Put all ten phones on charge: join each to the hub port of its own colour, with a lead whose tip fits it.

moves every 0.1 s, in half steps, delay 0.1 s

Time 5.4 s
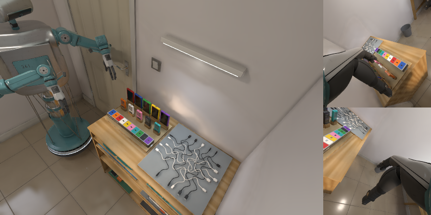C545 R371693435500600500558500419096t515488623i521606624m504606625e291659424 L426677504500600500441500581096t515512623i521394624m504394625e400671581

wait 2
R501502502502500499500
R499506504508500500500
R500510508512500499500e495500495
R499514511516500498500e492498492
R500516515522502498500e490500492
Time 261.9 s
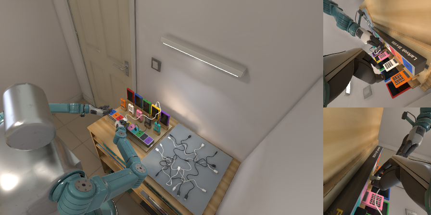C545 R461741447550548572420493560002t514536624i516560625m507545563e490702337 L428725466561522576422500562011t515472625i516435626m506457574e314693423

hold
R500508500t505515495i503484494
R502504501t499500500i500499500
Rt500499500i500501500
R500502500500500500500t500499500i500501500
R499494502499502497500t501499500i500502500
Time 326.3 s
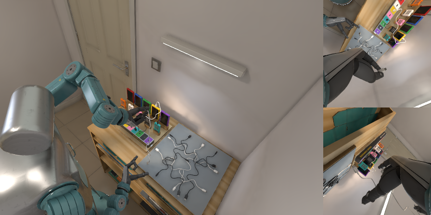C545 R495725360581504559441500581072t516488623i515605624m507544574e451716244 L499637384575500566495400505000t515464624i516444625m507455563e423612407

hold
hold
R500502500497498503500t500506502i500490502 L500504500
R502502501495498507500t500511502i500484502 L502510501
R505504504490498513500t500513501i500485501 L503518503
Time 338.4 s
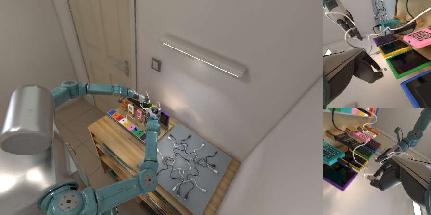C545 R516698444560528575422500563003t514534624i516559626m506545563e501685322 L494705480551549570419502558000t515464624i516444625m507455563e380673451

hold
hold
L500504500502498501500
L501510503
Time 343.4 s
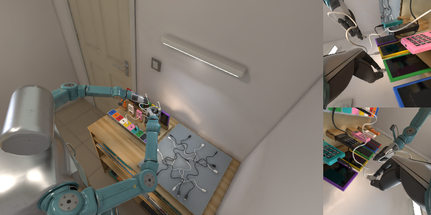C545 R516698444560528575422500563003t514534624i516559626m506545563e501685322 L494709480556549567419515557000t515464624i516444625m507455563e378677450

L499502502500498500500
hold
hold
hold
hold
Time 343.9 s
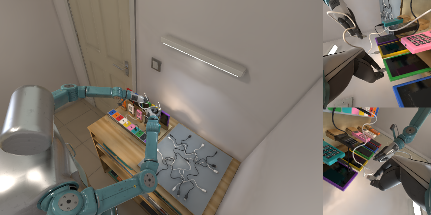C545 R516698444560528575422500563003t514534624i516559626m506545563e501685322 L493709480556549567419515556000t516464624i516444625m507455563e378679450

L501504503501500503500
L503504503
L504506502501500503500
L502508501501500503500
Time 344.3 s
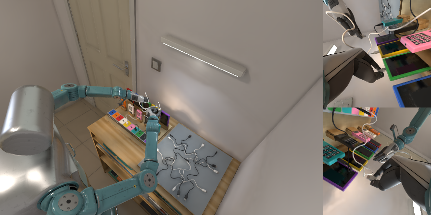C545 R516698444560528575422500563003t514534624i516559626m506545563e501685322 L494709481555549568419514556000t516464624i516444625m507455563e378678450

hold
hold
hold
L500508500502500505500
L501508498505500509500
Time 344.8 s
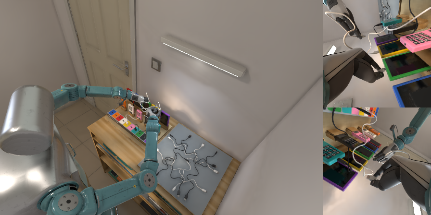C545 R516698444560528575422500563003t514534624i516559626m506545563e501685322 L494709481555549568419513557000t516464624i516444625m507455563e379678450

L501512498503498508500
L498514499502498505500
L498514499500500504500
hold
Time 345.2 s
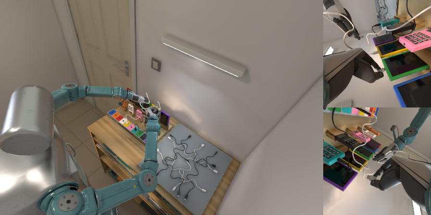C545 R516698444560528575422500563003t514534624i516559626m506545563e501685322 L494709480553549569418509557000t515464624i516444625m507455563e379678450

hold
hold
L498514504t507473488i506528486
Lt507471486i507530484
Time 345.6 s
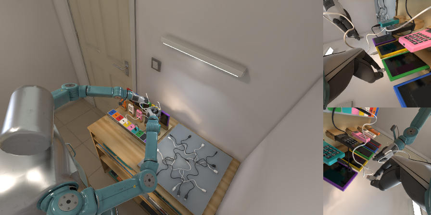C545 R516698444560528575422500563003t514534624i516559626m506545563e501685322 L494709480553549569418508557000t515464623i516444625m507455563e379677450

L497516503t507470486
L496516500i507531484
L496516500497498501500i507531483
L498518504
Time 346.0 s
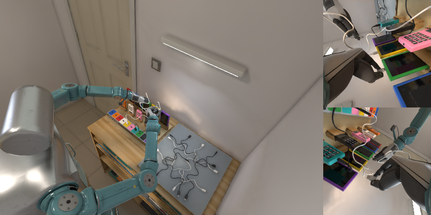C545 R516698444560528575422500563003t514534624i516559626m506545563e501685322 L494709480553549569418508557000t515464623i516444625m507455563e379677450

hold
hold
hold
hold
L497518503496500498500
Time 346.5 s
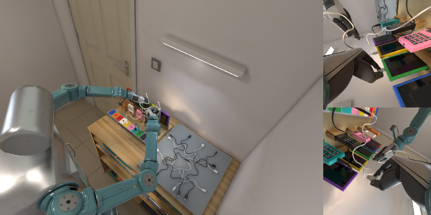C545 R516698444560528575422500563003t514534624i516559626m506545563e501685322 L494709480553549569418509557000t515464623i516444625m507455563e379678450

L496518505494500493500t508466483i508535480
L495518502493498495500t508465482i508535479
L496520500494498498500
Lt508465481i508536478
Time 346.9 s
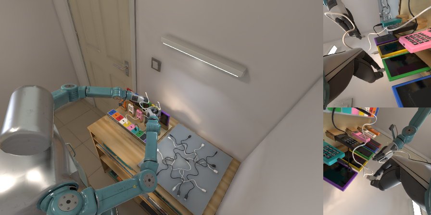C545 R516698444560528575422500563003t514534624i516559626m506545563e501685322 L494709480556548568419515557000t514463623i516444625m507455563e378679449

L499520502
hold
hold
hold
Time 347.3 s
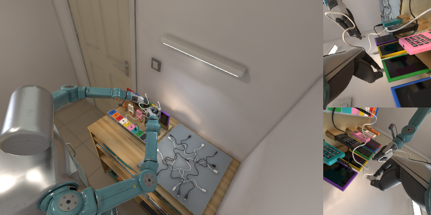C545 R516698444560528575422500563003t514534624i516559626m506545563e501685322 L494710480556548567419516556000t513463623i516443625m507455563e378680449

hold
L498514506497500501500
L497516507496500498500t511467482i508535479
L495516507
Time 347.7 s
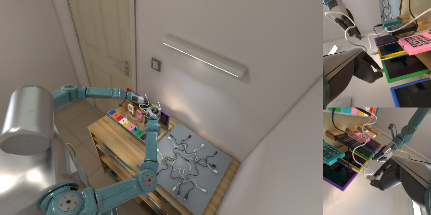C545 R516698444560528575422500563003t514534624i516559626m506545563e501685322 L494710480557548567419517557000t513463623i516443625m507455563e378679449

L492518503497498501500t511468483i508534480
L495518502
L496520505
Lt511469485i508534481
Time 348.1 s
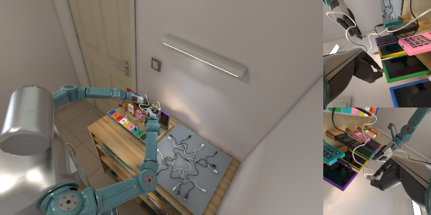C545 R516698444560528575422500563003t514534624i516559626m506545563e501685322 L494711480557548566419519556000t513462623i516443625m507455563e378680449

hold
hold
L499512502t506484494i503519493
L500506500t500500499i500501500
L500504500t500501500i500499500
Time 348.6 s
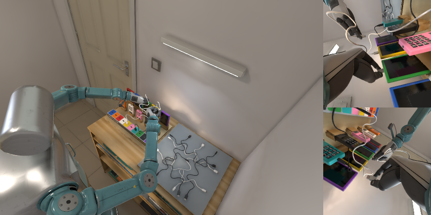C545 R516698444560528575422500563003t514534624i516559626m506545563e501685322 L494711480557548566419518556000t513463623i516442626m507455563e378680449

L499502502501500503500t501501500i500499500
L500494500508504508500t501501500i500499499
L500484500514508512500t501502500i500498499
L502478501517510516500t501505500i499496499m500501504
